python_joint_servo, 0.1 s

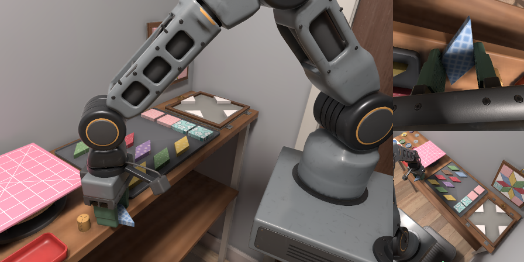R joints -38 37 102 0 42 22, 428 284 12, -1 -1 -100, -28 96 0, 39. Torso joints 489. Camera 140 590 409, 34 -81 -47, -90 -43 7
arm.servo_j([-0.657, 0.650, 1.774, 0.001, 0.729, 0.377])
arm.gripper.move(0.039)
torso.move(0.489)

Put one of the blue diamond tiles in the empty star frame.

arm.servo_j([-0.657, 0.638, 1.773, -0.002, 0.743, 0.379])
arm.gripper.move(0.037)
